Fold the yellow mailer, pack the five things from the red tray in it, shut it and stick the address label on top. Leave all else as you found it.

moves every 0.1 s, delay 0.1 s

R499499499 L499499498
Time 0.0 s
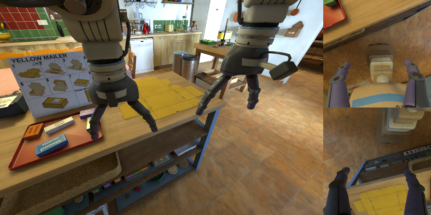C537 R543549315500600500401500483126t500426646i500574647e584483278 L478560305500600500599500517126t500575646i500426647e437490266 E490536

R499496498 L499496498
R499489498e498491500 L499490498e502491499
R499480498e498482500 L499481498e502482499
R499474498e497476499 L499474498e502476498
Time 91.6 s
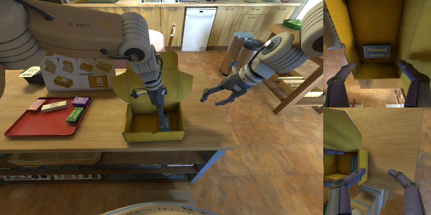C548 R549586335466591525594534504053t500465646i500534647e615516284 L500595330523597502490500600090t500553646i500446647e436511299 E500548

L445489494498481500500i500512500
L435496493498477500500t500498500i500510500
L434499493498476500500t500496500i500505500e442500489
L432500493497475500500t500493500i500503500e444501484
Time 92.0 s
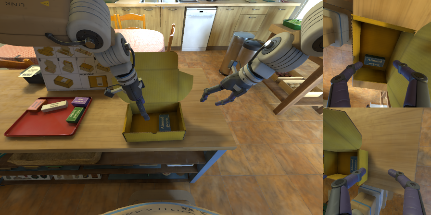C548 R549586335466591524594534504053t500465646i500534647e616516284 L477591328522597507463502593070t500546646i500459647e412509296 E500548

L433500493497476500500t500499500i500507499e447503480
L433501495498475500500t500489499i500523496
L432503499498475500500t500495500i500506500
L434506505498475499500t500499500i500493501
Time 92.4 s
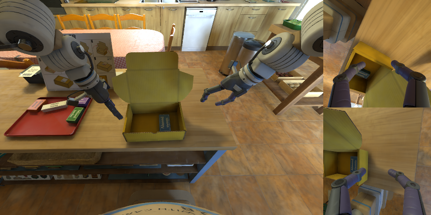C548 R550586335466591524594534504053t500465646i500534647e616516284 L450591327520597512433505574048t500537646i500473645e391512286 E500548

L436509512498475499500
L439512517499476499500
L440514520499476498500e481513486
L439514521500475498500
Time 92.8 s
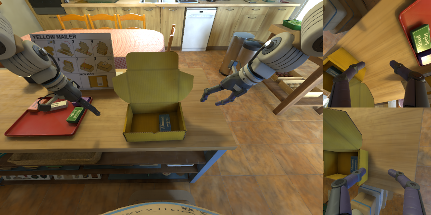C548 R550586335466591525594534504053t500465646i500534647e616516284 L424596332518597516412509546060t500539646i500462646e378518278 E500548

L439513521500475498500
L447512519500478499500
L459509515500483500500
L476505509501490500500
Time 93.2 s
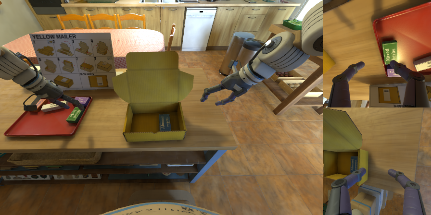C548 R550586335466591525594534504053t500465646i500534647e617516284 L403601340516597519402513517060t500539646i500462646e375522276 E500548

L489501504501495500500
L497499501
L500498500
hold
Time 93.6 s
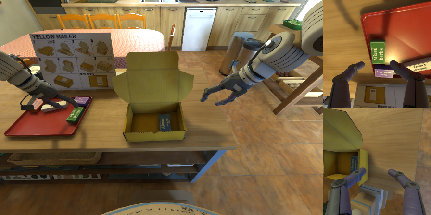C548 R550586335466591525594534504053t500465646i500534647e616516284 L395603343514597521401513508060t500539646i500462646e375524276 E500548

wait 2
L503509499501500506500
L505519500501500511500
L505523500501500510500
L504521499501500506500
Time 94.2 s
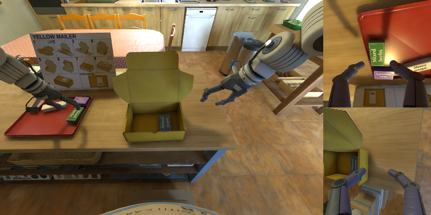C548 R550586335466591525594534504053t500465646i500534647e616516284 L396608343505597522400503508061t500539646i500462646e377526279 E500548

L502514498
L500505499
L494501499e502498502
L489499499
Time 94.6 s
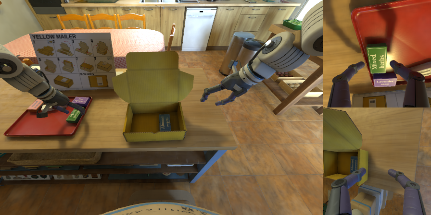C548 R550586335466591525594534504053t500465646i500534647e616516284 L396613343502597523400500508061t500539646i500462646e377527279 E500548

L487498500
L487499500
L491501500
L497503499
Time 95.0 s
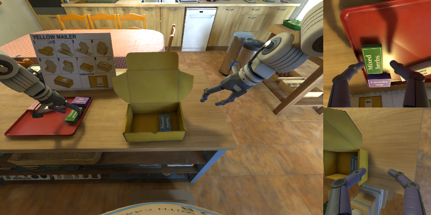C548 R550586335466591525594534504053t500465646i500534647e616516284 L391614344502597523400500508061t500539646i500462646e376527278 E500548

L501504498500500501500
L501504499
L501502499
hold
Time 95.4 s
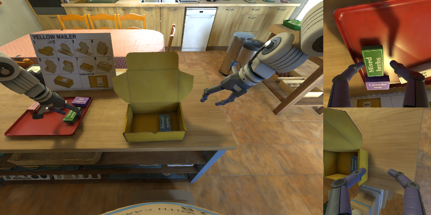C548 R550586335466591525594534504053t500465646i500534647e616516284 L391616344501597522400500508061t500539646i500462646e376528279 E500548

hold
Lt500494500i500506500
Lt500497500i500504500
Lt500487498i500519497
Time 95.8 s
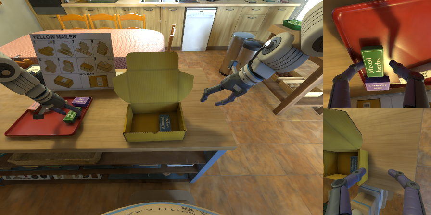C548 R550586335466591525594534504053t500465646i500534647e616516284 L391616344501597523400500508054t500535646i500465646e376528279 E500548

Lt500495500i500505500
Lt500496500i500504500
Lt500492499i500512498
Lt500480494i500529490
Lt500472489i500540481
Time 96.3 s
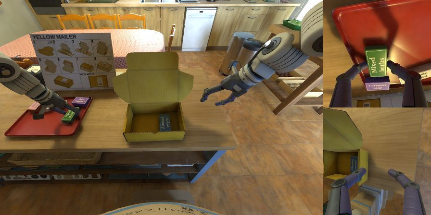C548 R550586335466591525594534504053t500465646i500534647e616516284 L391616344501597523400500508041t500530646i500472646e376528279 E500548

L501496499t500476491i500534485
L502485499t500479493i500530488
L504473499t500482495i500527491
L505467499t500483495i500524492
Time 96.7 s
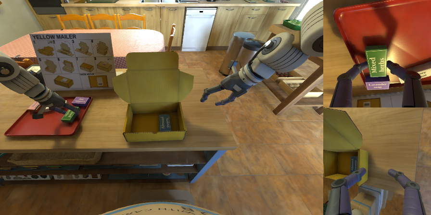C548 R550586335466591524594534504053t500465646i500534647e617516284 L391613344501597523400499508038t500528645i500474646e376526278 E500548

L506467499t500485496i500522493
L504476499t500486496i500521493
L503485499i500520494
Lt500487497i500519495
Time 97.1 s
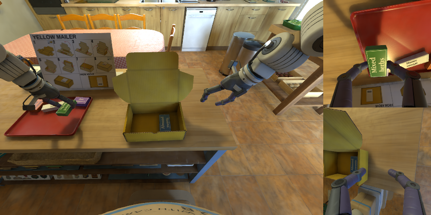C548 R550586335466591525594534504053t500465646i500534647e616516284 L392602344501597523400500508038t500529645i500473646e376522277 E500548

hold
hold
Lt500488497i500518495
Lt500489497i500517495
L500499499i500516496
Lt500490498i500515496
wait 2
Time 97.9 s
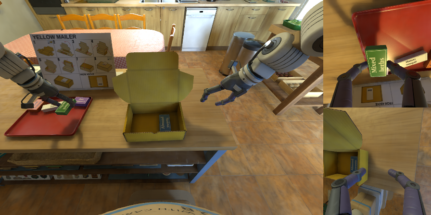C548 R550586335466591525594534504053t500465646i500534647e616516284 L393602344501597523400500508039t500529646i500473646e377522277 E500548

L525492489499509500500i500514496
L549487480499519501500t500491498e507488503
L561483475498523501500i500513497
L561484474498523501500
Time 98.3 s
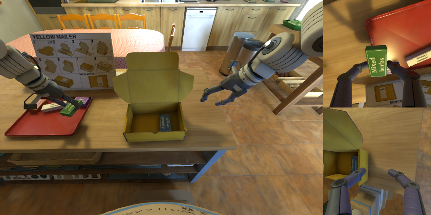C548 R550586335466591524594534504053t500465646i500534647e616516284 L408598338505598521404499529039t500529646i500473646e379518278 E500548

L561484475498524500500
L562485476497525500500
L562487480497524500500t500492498i500512497e529484518
L563490485498524500500
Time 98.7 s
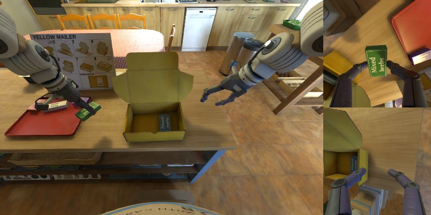C548 R550586335466591524594534504053t500465646i500534647e616516284 L430593330509598516417498555040t500529646i500473647e384514282 E500548

L566492492499524499500
L565495498500524498500
L565498502500524498500
L565499504500523498500e550498520
